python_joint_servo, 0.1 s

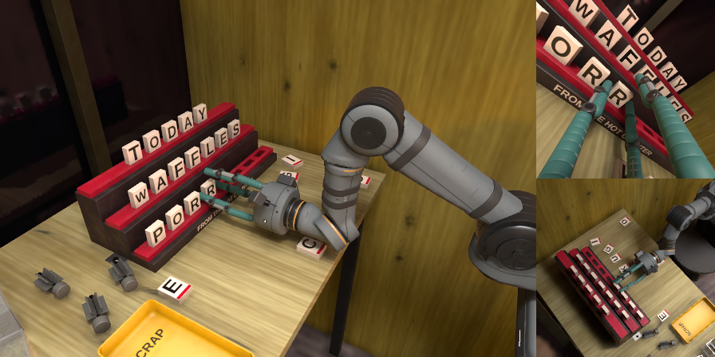R joints -11 3 52 128 43 -109 126, 791 73 73, 100 0 0, 0 -2 100, 49. Torso joints 576. Base. Camera 323 637 571, 41 -72 -55, -87 -50 0
arm.servo_j([-0.194, 0.044, 0.899, 2.234, 0.758, -1.903, 2.202])
arm.gripper.move(0.049)
torso.move(0.576)
base.move(0.000, 0.000, 0.000)

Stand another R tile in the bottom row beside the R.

arm.servo_j([-0.195, 0.043, 0.889, 2.239, 0.758, -1.886, 2.191])
